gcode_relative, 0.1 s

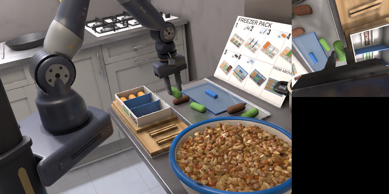R 423 -183 879, 8 -5 -100, -83 55 -9, 29. Base. Camera -454 -709 1347, 72 55 -43, 54 -83 -14

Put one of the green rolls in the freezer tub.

G91 G1 X-2.7 Y27.3 Z0.2 A-1.3 B-2.1 C0.0 S20.1
